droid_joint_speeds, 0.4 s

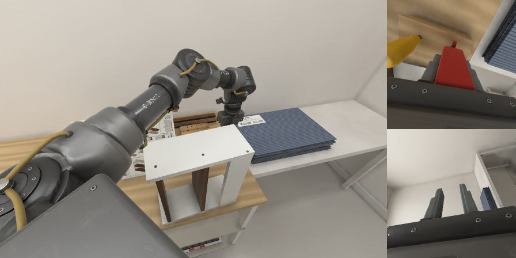R joints 88 141 -132 129 32 12 -25, 250 -610 320, 99 -15 0, 0 0 -100, 32. L joints 98 14 -128 52 -65 29 9, 668 274 157, -2 0 -100, 84 -54 -2, 42. Torso joints 853. Base. Head 38 42. Camera 117 51 696, 58 46 -67, 61 -79 0

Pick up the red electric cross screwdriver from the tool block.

[0.00, 0.00, 0.00, 0.00, 0.00, 0.00, 0.00, 0.71, 0.25, 0.01, 0.02, 0.06, -0.20, 0.13, -0.06, 0.71, 0.000, 0.000, 0.000, 0.000, 0.00, 0.00]
